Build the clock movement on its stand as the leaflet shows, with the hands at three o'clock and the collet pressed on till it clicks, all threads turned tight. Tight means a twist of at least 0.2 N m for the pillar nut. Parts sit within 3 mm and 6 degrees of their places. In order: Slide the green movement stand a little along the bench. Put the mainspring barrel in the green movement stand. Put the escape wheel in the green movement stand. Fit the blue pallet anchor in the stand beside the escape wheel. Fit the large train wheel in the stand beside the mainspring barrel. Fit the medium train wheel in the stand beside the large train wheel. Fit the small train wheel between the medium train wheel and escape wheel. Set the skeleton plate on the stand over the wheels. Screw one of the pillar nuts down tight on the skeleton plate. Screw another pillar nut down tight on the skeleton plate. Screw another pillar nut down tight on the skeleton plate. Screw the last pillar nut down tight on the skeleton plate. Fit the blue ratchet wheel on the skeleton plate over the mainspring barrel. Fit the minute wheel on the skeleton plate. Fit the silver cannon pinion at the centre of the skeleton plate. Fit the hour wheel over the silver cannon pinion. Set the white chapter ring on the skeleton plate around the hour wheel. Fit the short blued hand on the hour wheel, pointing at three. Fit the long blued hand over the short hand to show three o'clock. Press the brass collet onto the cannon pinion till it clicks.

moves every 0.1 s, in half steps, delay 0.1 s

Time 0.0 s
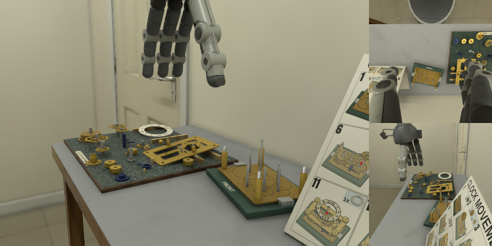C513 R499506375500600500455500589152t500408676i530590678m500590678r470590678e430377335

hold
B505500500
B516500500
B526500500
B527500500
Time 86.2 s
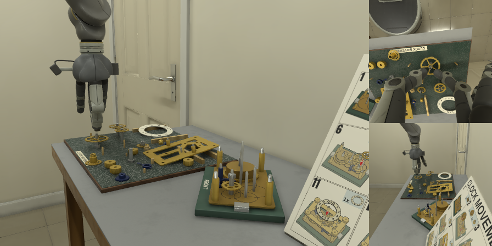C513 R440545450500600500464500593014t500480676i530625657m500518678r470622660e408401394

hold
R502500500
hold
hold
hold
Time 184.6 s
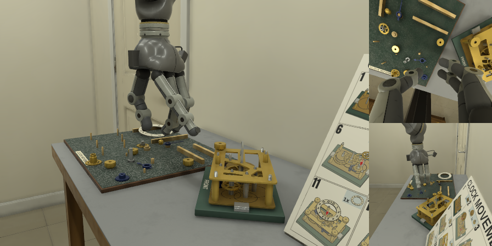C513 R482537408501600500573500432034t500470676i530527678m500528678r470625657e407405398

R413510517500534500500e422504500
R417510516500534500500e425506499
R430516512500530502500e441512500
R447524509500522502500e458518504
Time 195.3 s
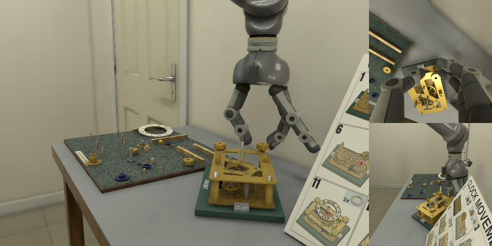C513 R538544405501600500589499454032t500476675i530523677m500532680r470614666e451428396

R476502458m500490498r500508494
R507500465m500490497
R546500467m500492498
R547500489m500498499r500502498
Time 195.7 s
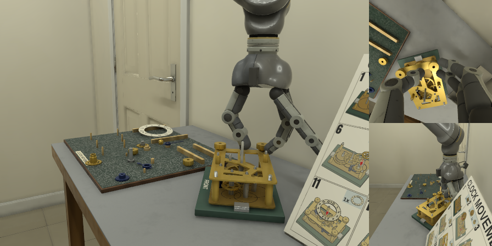C513 R538544397500600500588500453026t500474676i530525678m500523677r470621660e451424394

R528500524i500499500m500502501r500504497
R524498544
R528502544t500508499
R497502536t500509498r500501499
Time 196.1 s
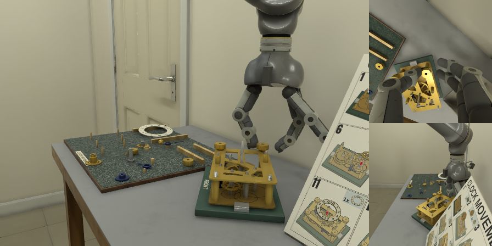C513 R544544403500600499589500454032t500468677i530524678m500524678r470624658e457430393

R455498530t500509498e461488523
R452496506t500504499e462480517
R472500476t500500501
R478504457t500498500
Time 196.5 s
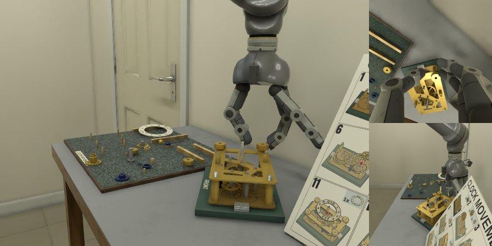C513 R538544405501600500589499454032t500475675i530524678m500531680r470624658e451428396

R476502458t500498500m500491498
R507500465m500490498
R545502469m500493498
R547502491m500498499
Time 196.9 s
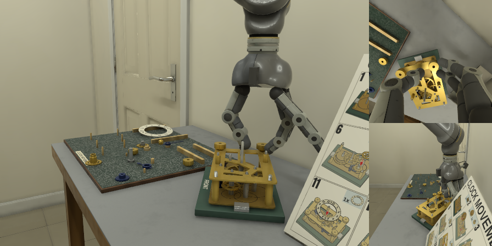C513 R538544397500600500588500453026t500474676i530525678m500523678r470624658e451424394

R528500522m500501500r500501499
R524498542m500503501
R528500544t500508499m500502501
R497502536t500510498
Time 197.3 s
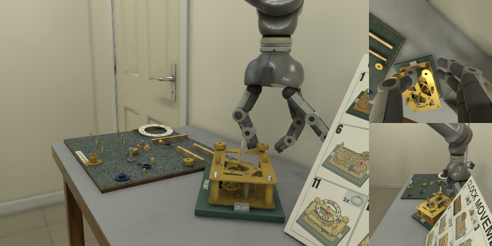C513 R543544402500600500589500454033t500467677i530524678m500523678r470624657e456429393

R455498530t500509498
R452496506t500504499
R472500476t500499500
R478504457e488482498
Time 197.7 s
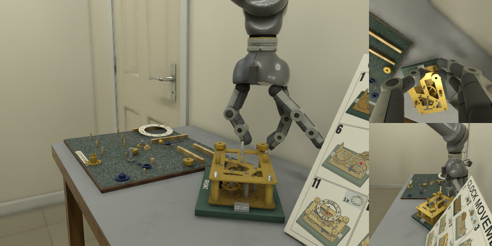C513 R538544405501600500589499454032t500476675i530524678m500531680r470625657e452427395

R476502458m500491497
R507500465m500490497
R546500467m500492498
R547500489m500497500
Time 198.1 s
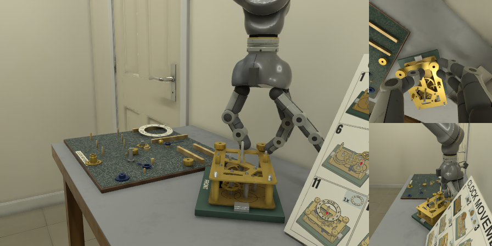C513 R538544397500600500588500453026t500474675i530525678m500523677r470625657e451424394

R528500524m500501501
R524500544m500503501
R529500547t500507499
R497500536t500509498
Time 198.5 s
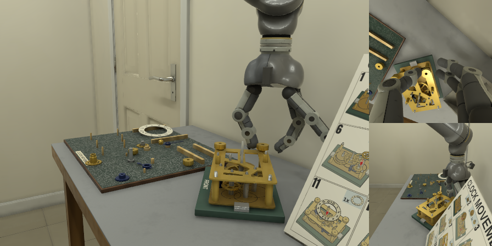C513 R543544402500600500589500454032t500467677i530524678m500523678r470625657e456429393

R456498528t500509498
R450498506t500504499
R472500476t500500501
R478504459t500498500e488482500
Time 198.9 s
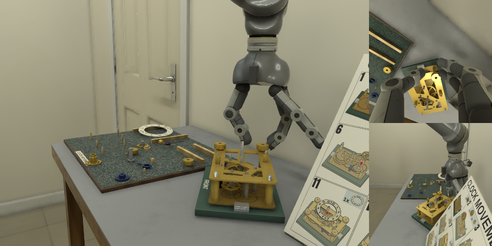C513 R538544405501600500589499454033t500475675i530524678m500532680r470625657e452427395

R476502458t500498500m500491498
R507500465t500499500m500490498
R546502467i500499500m500491498
R547502489i500498500m500497499
